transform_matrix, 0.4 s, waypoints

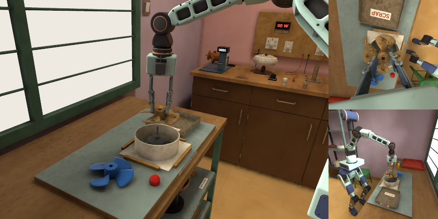R 611 54 188, 1 0 -100, -82 -58 -1, 40. Base. Camera 93 664 510, 58 -71 -39, -76 -64 4
matrix: 0.577 -0.817 0.007 0.611 -0.817 -0.577 0.002 0.054 0.003 -0.007 -1.000 0.188; gripper: 0.040
base: 0.000 0.000 0.000

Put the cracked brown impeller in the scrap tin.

matrix: 0.385 -0.923 0.003 0.667 -0.923 -0.385 0.000 -0.087 0.001 -0.003 -1.000 0.168; gripper: 0.031
